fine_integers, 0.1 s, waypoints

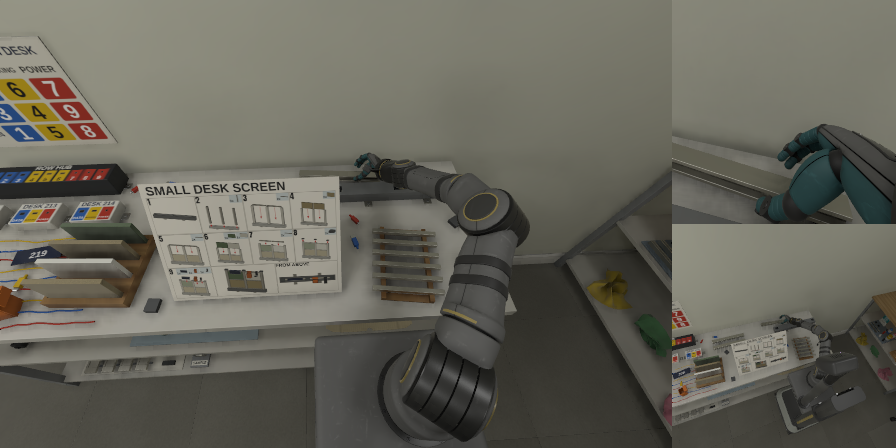R 699 43 45, 23 60 -76, 97 -19 14, 44, tips 12 11 104, 18 67 105, 4 67 105. Base. Camera 14 154 694, 59 -4 -81, -6 -100 0
69859,4274,4473,-20238,-17595,-8643,4423,1238,1051,10446,1755,6729,10495,364,6739,10509,0,0,0

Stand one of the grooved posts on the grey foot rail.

70719,5222,6073,-21575,-19794,-4051,4400,1261,998,10430,1752,6818,10479,366,6757,10513,43,48,-1
